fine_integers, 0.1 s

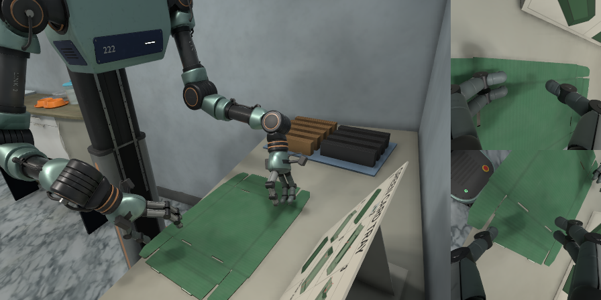R 384 -210 91, 17 54 -83, 68 55 49, 85, tips 0 -51 146, 12 51 147, -12 51 147. L 556 80 51, 33 -48 -81, -1 -86 51, 52, tips 0 36 134, 12 -33 133, -12 -33 133. Base. Camera 876 -508 547, -59 68 -43, 78 62 -9
38380,-20972,9136,-11540,-27106,-9062,8482,0,-5138,14565,1151,5053,14678,-1152,5053,14677,55632,7955,5122,25788,1095,4348,5239,0,3626,13414,1152,-3323,13253,-1152,-3323,13253,0,0,0

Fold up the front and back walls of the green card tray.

38856,-18932,8322,-12449,-26359,-9745,7043,0,-4563,14591,1151,4554,14707,-1151,4554,14707,57070,6963,4745,25349,1462,4629,4825,0,3419,13114,1151,-3065,13101,-1152,-3065,13101,-9,-1,-3
